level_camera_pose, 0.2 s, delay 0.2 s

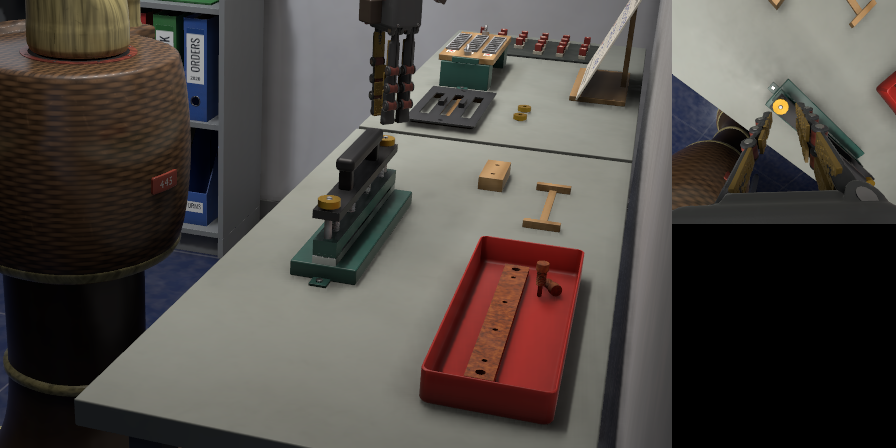R 95 414 1557, 1 100 -1, 48 -1 -88, 37. Base. Camera 574, 2 36 93, 100 -5 0
R524603639501600499548499412037 B500500500

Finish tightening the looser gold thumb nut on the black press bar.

R518599619501600499597499475042
